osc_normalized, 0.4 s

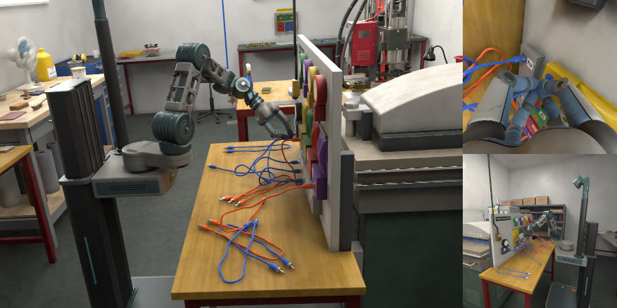R 617 130 977, 67 -29 -68, 51 -49 71, 4, tips 0 -17 154, 9 0 159, 0 6 159, -16 0 154. Base. Camera 522 -1462 1522, -8 93 -36, 100 6 -7

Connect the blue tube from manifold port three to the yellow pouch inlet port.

[0.055, 0.002, 0.009, 0.000, 0.000, 0.000, 1.00, 0.000, 0.000, 0.000, 0.000, 0.000, 0.000, 0.000, 0.000, 0.000, 0.000, 0.000, 0.000, 0.000, 0.000, 0.000]
